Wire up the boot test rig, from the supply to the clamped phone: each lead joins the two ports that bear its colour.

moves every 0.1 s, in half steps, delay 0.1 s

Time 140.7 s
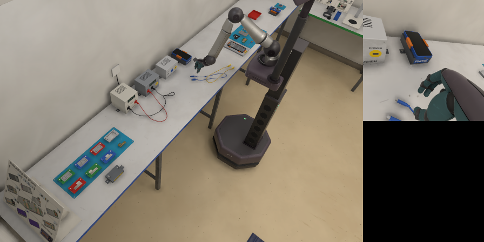C551 R566881683483598497483500599027t515526625i524567625m506568625r490540566l478539559e613750674

Rt500501500i500499500m500499500r500500501l501500500
Rt501512497i499494498m500494498r500500499l500500499
R502500499t499495501i500503500m500502501r500500501l500500501
R495510499i500503501m500502501
R486520497
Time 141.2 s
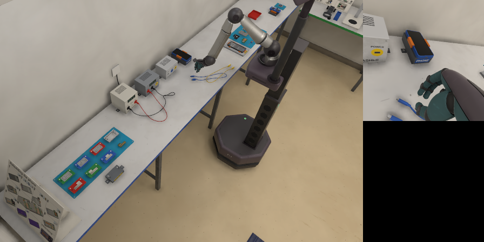C551 R565881683483598497483500599018t515532623i523564624m506565625r490540566l479539559e613750674

R481532495
R481538495500498500500
R484538496
R486536497
R492530498
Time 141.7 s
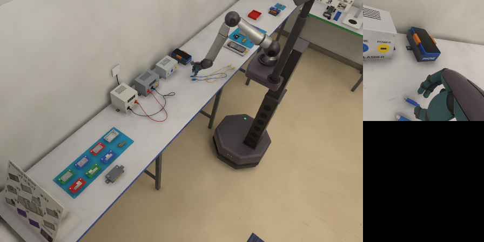C551 R561889682483599497482500598024t515527624i523566626m506566625r490540566l479539560e608758674

R495524499
R498518501
R500512500
hold
R502502499
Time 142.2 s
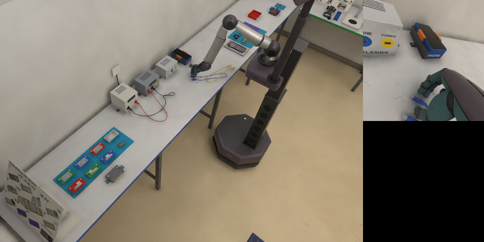C551 R560894682483599497482500598024t515527624i523566626m506566625r490540566l479539560e606762673

hold
Rt500505500i500494500m500495500
hold
Rt500505500i500494500m500495500
Rt500504500i500494500m500495500
Rt500504500i500494500m500495500
